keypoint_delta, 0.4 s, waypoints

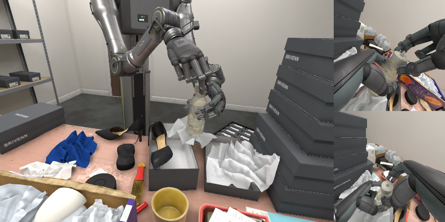R 110 144 523, 36 93 -4, 19 -12 -97, 57, tips 18 19 148, 28 93 149, 7 93 149, -12 48 78, -26 47 70. L 100 225 516, -76 42 -50, -54 0 84, 41, tips 19 -27 147, 28 -82 149, 7 -89 148, -12 -52 66, -26 -50 60. Camera 449, 2 41 91, 100 -4 0

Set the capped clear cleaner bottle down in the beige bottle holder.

R503498503503499487498502513t500503500i500497500m500497500r500500501l500500501 L501499499509502487493500512t502461487i498518495m499520494r500500500l501500500
